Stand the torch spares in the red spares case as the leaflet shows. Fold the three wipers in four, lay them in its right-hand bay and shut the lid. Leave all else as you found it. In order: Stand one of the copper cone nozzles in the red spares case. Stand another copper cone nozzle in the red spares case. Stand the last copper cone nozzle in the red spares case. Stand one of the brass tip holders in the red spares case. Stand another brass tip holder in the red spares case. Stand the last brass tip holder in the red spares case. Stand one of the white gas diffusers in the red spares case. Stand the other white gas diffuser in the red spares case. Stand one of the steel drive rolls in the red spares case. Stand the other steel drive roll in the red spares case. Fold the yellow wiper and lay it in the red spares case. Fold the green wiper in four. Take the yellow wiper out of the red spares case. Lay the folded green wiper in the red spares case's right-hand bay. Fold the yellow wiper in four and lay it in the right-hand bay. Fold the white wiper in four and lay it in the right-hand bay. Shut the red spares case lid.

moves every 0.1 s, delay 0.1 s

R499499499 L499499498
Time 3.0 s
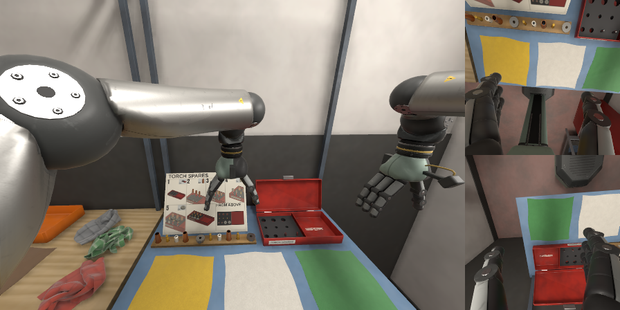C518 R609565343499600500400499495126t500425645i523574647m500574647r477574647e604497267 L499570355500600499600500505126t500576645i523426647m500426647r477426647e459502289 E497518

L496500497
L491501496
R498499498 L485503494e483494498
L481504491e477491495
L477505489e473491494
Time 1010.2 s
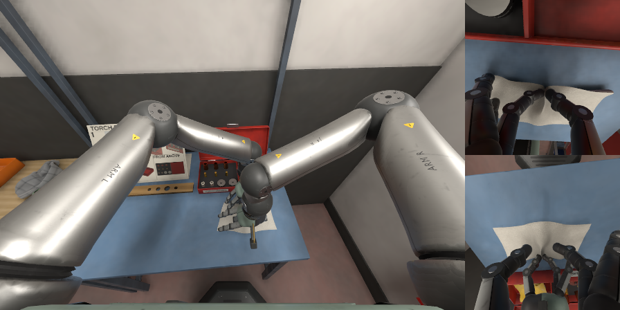C545 R515646310499599517400500493034t500473645i523603629m500525647r477603629e576543321 L514663335501598483600500508000t500513645i523420644m500496647r477420645e458548320 E500545

Li500503501r500501500
L499500499500500500500t500486494i500502501m500520490
L498500499t500487495m500518491r500501500
L498499500r500501500
L498498500t500488495m500517492
L498496500m500516492
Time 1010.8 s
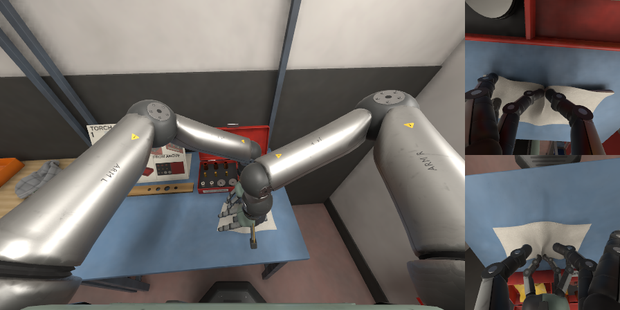C545 R515646310499599517400500493034t500473645i523603629m500525647r477603629e576543320 L514663335501598483600500508000t500513645i523422645m500496647r477422645e458548320 E500545

L498493501t500491497m500512495r500501500
L499492502t500493498i500498499m500508497r500498499
L499493503i500495497r500495498
L499494504i500493496r500493497
L499494504i500493497r500493497
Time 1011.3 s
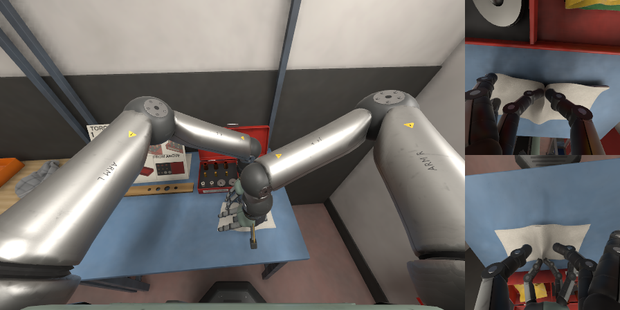C545 R515646310499599517400500493034t500473645i523603629m500525647r477603629e576543321 L513660337501598483600500508000t500513646i523419643m500496647r477418643e457546320 E500545

L499495504i500495497r500495497
L499495505i500497498r500496498
L499496505i500498499
L499496505r500498499
L499496505
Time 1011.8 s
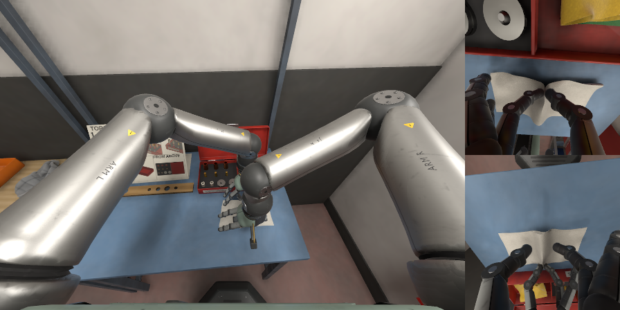C545 R515646310499599517400500493034t500473645i523603629m500525647r477603629e576543320 L513658340501598483600500508000t500513646i523412640m500496647r477412640e458545320 E500545

L499495505
L499495504
L499496503
L499497503
L499498502
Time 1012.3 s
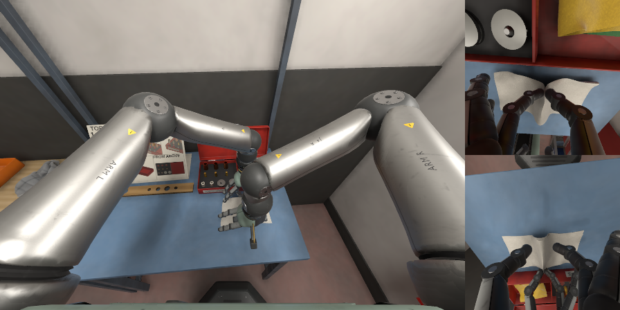C545 R515646310499599517400500493034t500473645i523603629m500525647r477603629e576543320 L513656343501598483600500508000t500513646i523412640m500496647r477412640e458544320 E500545

hold
hold
R499500501t500498500m500502500
R500501503t500497500m500503500
R500503506
R500504508
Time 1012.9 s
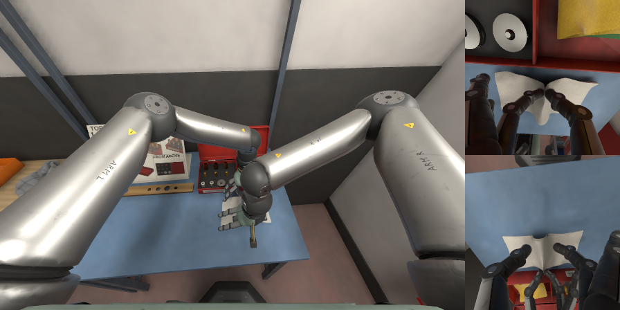C545 R515647312499599517400500493037t500472645i523603629m500527647r477603629e576543320 L513656343501598483600500508000t500513646i523412640m500496647r477412640e459544320 E500545

R500505510
R500505512
R500506512
R500506511
R500508509
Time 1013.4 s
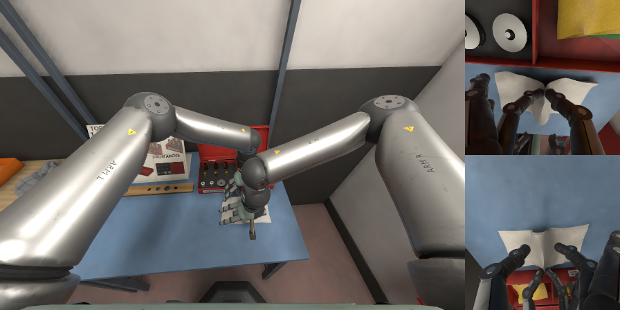C545 R515650318499599517400500493039t500470645i523603629m500528647r477603629e578546320 L513656343501598483600500508000t500513646i523412640m500496647r477412640e458544320 E500545

R500510508
R499511506
R499512503
R500512501501499500500
R500511501
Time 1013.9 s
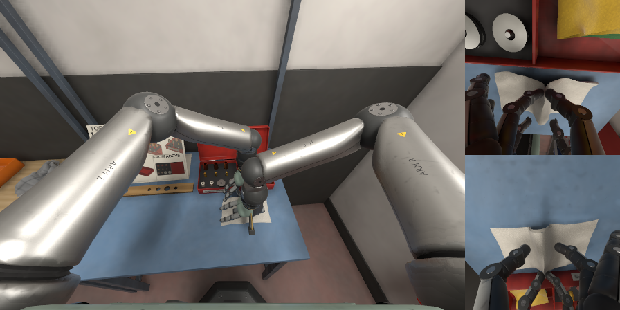C545 R515656322499599517400500493039t500470645i523603629m500528647r477603629e579551320 L513656343501598483600500508000t500513646i523412640m500496647r477412640e458544320 E500545

R499507500
R499505499
hold
hold
hold
